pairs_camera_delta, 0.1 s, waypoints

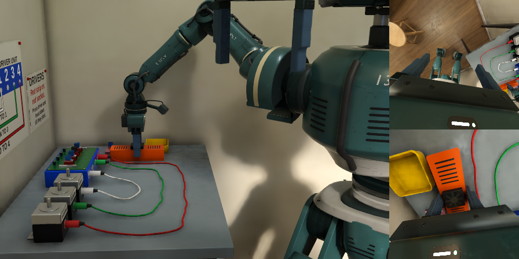R -177 64 1347, 0 96 27, 7 26 -96, 52. L 83 -95 572, 0 97 26, -73 -18 66, 110. Base. Camera 438, 0 -97 -26

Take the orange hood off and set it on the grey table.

R: position x=+0 y=+1 z=+0 rotation rx=+0.2 ry=+0.0 rz=+0.1 grip=+18 | L: position x=+0 y=+0 z=+0 | base forward=+0 left=+0 turn_left=+0.0
